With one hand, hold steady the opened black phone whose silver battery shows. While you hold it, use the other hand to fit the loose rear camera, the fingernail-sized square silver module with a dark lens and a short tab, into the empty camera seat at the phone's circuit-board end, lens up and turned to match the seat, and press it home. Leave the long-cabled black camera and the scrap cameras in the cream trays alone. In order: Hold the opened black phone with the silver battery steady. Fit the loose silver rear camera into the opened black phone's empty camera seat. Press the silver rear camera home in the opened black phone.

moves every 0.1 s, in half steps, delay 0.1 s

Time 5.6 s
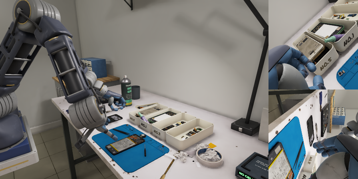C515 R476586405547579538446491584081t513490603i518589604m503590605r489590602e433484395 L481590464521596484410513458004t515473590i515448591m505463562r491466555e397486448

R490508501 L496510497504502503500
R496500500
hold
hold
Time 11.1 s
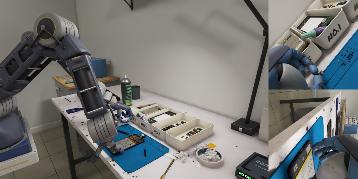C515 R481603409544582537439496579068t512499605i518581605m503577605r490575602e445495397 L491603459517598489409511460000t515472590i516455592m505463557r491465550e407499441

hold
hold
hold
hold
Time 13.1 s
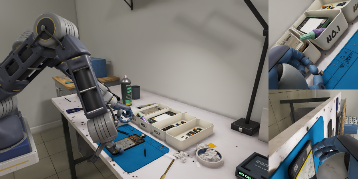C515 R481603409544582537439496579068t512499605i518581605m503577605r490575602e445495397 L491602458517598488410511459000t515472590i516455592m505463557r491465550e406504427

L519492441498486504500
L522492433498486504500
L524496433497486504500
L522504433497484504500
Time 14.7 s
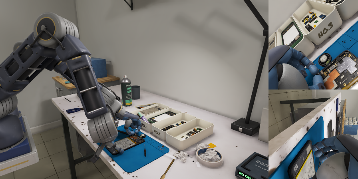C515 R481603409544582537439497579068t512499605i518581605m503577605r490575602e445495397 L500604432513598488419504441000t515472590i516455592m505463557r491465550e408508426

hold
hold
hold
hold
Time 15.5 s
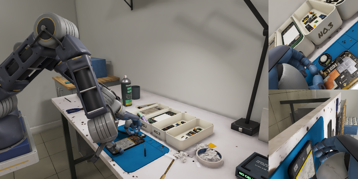C515 R481603409544582537439497579068t512499605i518581605m503577605r490575602e445495397 L500604432513598488419504441000t515472590i516455592m505463557r491465550e408508426

hold
hold
L500502500
L500504500
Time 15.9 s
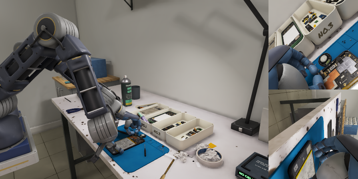C515 R481603409544582537439497579068t512499605i518581605m503577605r490575602e445495397 L500604432513598488419504441000t515472590i516455592m505463557r491465550e408508426

L498504500
L498502500
R498498500 L498498500
hold
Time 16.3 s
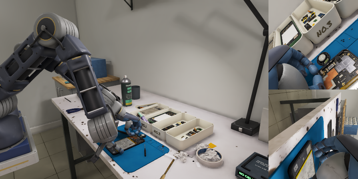C515 R481603409544582537439497579068t512499605i517581605m503577605r490575602e445495397 L501606432513598488419504441000t515472590i516455592m505463557r491465550e409509425

hold
hold
hold
hold
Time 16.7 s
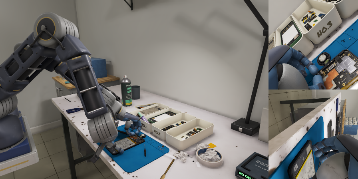C515 R481603409544582537439496579068t513499605i518581605m503577605r490575602e445495397 L501605432513598488419504441000t515472590i516455592m505463557r491465550e409509426

hold
hold
hold
hold
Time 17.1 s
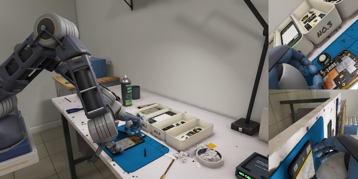C515 R481603409544582537439496579068t513499605i518581605m503577605r490575602e445495397 L501605432513598488419504441000t515472590i516455592m505463557r491465550e409509426

hold
hold
hold
hold
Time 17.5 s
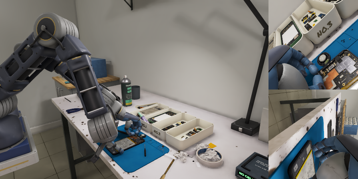C515 R481603409544582537439496579068t513499605i518581605m503577605r490575602e445495397 L501605432513598488419504441000t515472590i516455592m505463557r491465550e409509426

hold
hold
Le503498512
Le506496519
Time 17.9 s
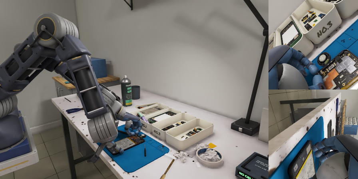C515 R481603409544582537439496579068t513499605i518581605m503577605r490575602e445495397 L501605432513598488419504441000t515472590i516455592m505463557r491465550e409509426

Le507494523
Le507494523
hold
hold
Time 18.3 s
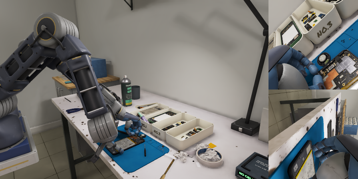C515 R481603409544582537439496579068t513499605i518581605m503577605r490575602e445495397 L501605432513598488419504441000t515472590i516455592m505463557r491465550e410508430

hold
hold
hold
hold
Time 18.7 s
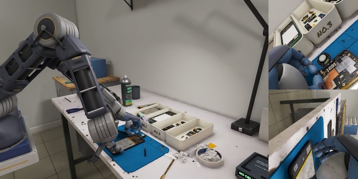C515 R481603409544582537439496579068t513499605i518581605m503577605r490575602e445495397 L501605432513598488419504441000t515472590i516455592m505463557r491465550e410508430

hold
hold
hold
hold
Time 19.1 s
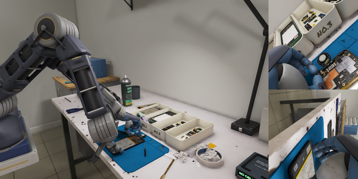C515 R481603409544582537439496579068t513499605i518581605m503577605r490575602e445495397 L501605432513598488419504441000t515472590i516455592m505463557r491465550e410508430

hold
hold
hold
hold
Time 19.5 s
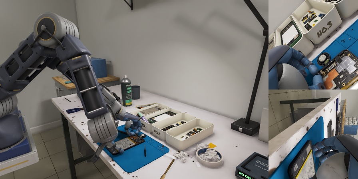C515 R481603409544582537439496579068t513499605i518581605m503577605r490575602e445495397 L501605432513598488419504441000t515472590i516455592m505463557r491465550e410508430

L498498500500504498500
L498500498500508496500
L498502498
L498504500
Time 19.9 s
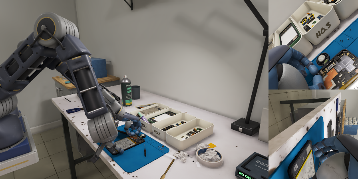C515 R481603409544582537439496579068t513499605i517581605m503577605r490575602e445495397 L501605432514598488417505444000t515472590i516455592m505463557r491465550e409508429

hold
hold
hold
hold
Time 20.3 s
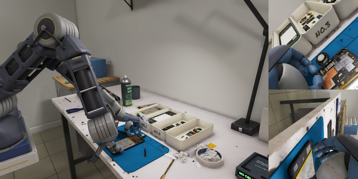C515 R481603409544582537439496579068t513499605i518581605m503577605r490575602e445495397 L501606432514598488417505444000t515472590i516455592m505463557r491465550e410508429

Lt500496498i501503499
hold
Lt500495498i501504499m500500499r500500499
Lm500500498r500500498
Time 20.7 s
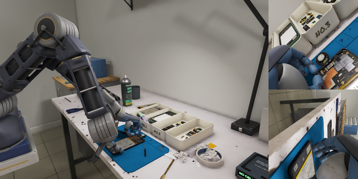C515 R481603409544582537439496579068t513499605i517581605m503577605r490575602e445495397 L501606432514598488417505444000t515472590i516455592m505463557r491465550e410508429

hold
hold
Lt500496498i500503498
Lt500499499i500501499
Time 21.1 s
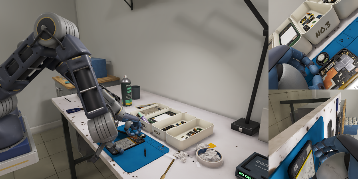C515 R481603409544582537439496579068t513499605i517581605m503577605r490575602e445495397 L501606432515598488417505444000t514472590i516455592m505463555r491465549e409508429

Lt500501500i500499500
Lt500503500i500497500
Lt500505501i500495501
Lt500505501i500495501
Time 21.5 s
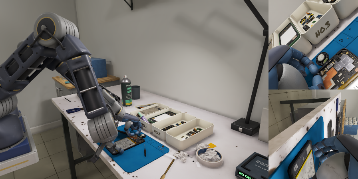C515 R481603409544582537439496579068t513499605i518581605m503577605r490575602e445495397 L501606432514598488417505444001t514473590i516454592m505463555r491465549e410508429

hold
Lt500503500i500497500
Lt500503500
Le501500508
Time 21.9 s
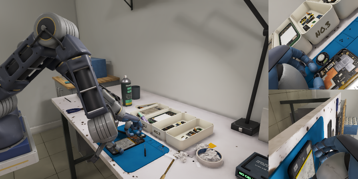C515 R481603409544582537439496579068t513499605i518581605m503577605r490575602e445495397 L501606432514598488417505444007t514476590i516450592m505463555r491465549e410508429

Li500501500e504498516
Li500501500e504496518
L498494500
L498490500t501502501
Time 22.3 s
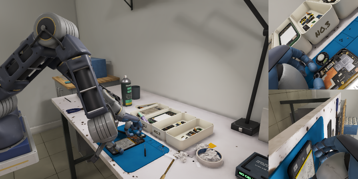C515 R481603409544582537439496579068t513499605i518581605m503577605r490575602e445495397 L501606432514598488417505444008t514478589i516450592m505463555r491465549e410508432

L496480500502502496500t501499501i500497500m500500502r500500502
L494472501505502491500t500495499i499497500m500500504r500501504
L494472499507502491500t500495500i499498500m500500505r500501505
L494476499507502491500m500500505r500501504
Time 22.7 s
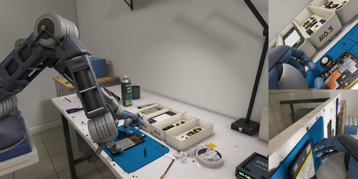C515 R481603409544582537439496579068t513499605i517581605m503577605r490575602e445495397 L500601432518598490417510446006t514475590i516447592m505463558r492466552e407505427

L496484500505502493500i499500500r500500503
L498492498m500500502r500500502
hold
L498498500m500500501
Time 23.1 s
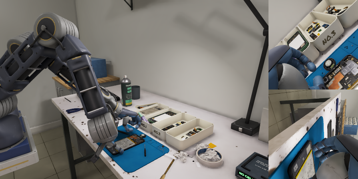C515 R481603409544582537439496579068t513499605i518581605m503577605r490575602e445495397 L500599432521597492417514447005t515473590i515447592m505464562r492466555e405505423

Le503498510
hold
hold
hold
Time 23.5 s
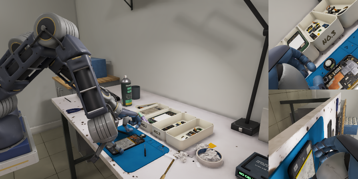C515 R481603409544582537439496579068t513499605i518581605m503577605r490575602e445495397 L500600432521597492417514447005t515473590i515447592m505464562r492466555e405505424

hold
hold
hold
hold
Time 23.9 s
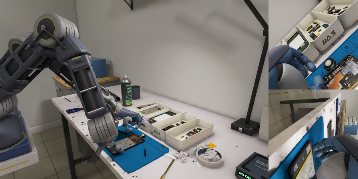C515 R481603409544582537439496579068t513499605i518581605m503577605r490575602e445495397 L500600432521597492417514447005t515473590i515447592m505464562r492466555e405505424

hold
hold
hold
hold
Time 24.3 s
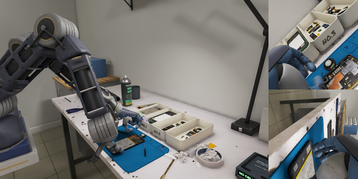C515 R481603409544582537439496579068t513499605i517581605m503577605r490575602e445495397 L500600432521597492417514447005t515473590i515447592m505464562r492466555e405505424

Rt500506501
hold
hold
Lt505498502i500497501m500500502
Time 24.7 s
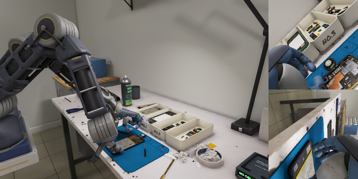C515 R481603409544582537439496579068t512499605i517581605m503577605r490575602e445495397 L500600432521597492417514447005t515473590i515447592m505464562r492466555e405505424

Lt524486501i498481508m499497518r500501509
Lt537472494i501456505m497468541r498488533
Lt534459482i507440489m498423531r495450544
Lt515454472i506456486m499416507r494415518
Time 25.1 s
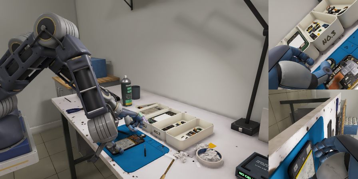C515 R481603409544582537439496579068t512499605i517581605m503577605r490575602e445495397 L500600432521597492417514447010t544457591i514417600m503450595r491464578e405505424

Lt498463474i507479488m501441486r495423493
Lt495480483i503494495m501482491
Lt496494495i501503503m501496497r500489491
Lt497508506i494523516m500522511r501509507
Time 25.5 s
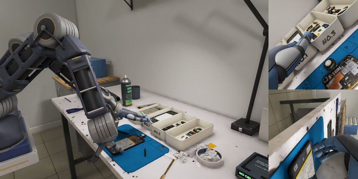C515 R481603409544582537439496579068t512499605i518581605m503577605r490575602e445495397 L500600432521597492417514447021t553415562i521384586m503378593r485380584e405505424

Lt491520512i493551522m500565505r503546518
Lt482531510i495566514m501579479r505578497
Lt472537500i498554503m502559458r505572464
Lt477528495i500530497r505541458
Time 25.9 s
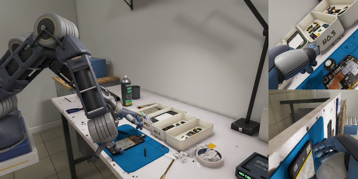C515 R481603409544582537439496579068t512499605i517581605m503577605r490575602e445495397 L500600432521597492417514447000t538438574i514440608m504452589r488444595e405505424

hold
Lt494508498
Li500502499m500500499r500500495
L498500500498504504500t499502499i500503499
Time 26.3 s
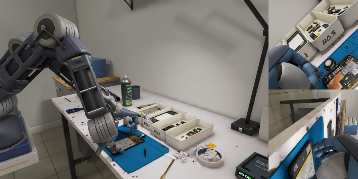C515 R481603409544582537439496579068t512499605i517581605m503577605r490575602e445495397 L500600432521597492417514447000t520461569i514458605m505464563r492467559e405505424

L498502500495510509500t498501499i500501500
L498504502493514511500t498501499i500501500
L500506500493516513500
L500506502495512509500
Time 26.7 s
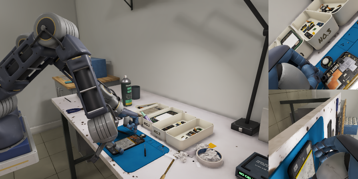C515 R481603409544582537439496579068t512499605i517581605m503577605r490575602e445495397 L500601432514598488412506453000t518462568i514459605m505464563r492466555e408503432

L498504502
L496504498
L498504500
L498502498500490500500
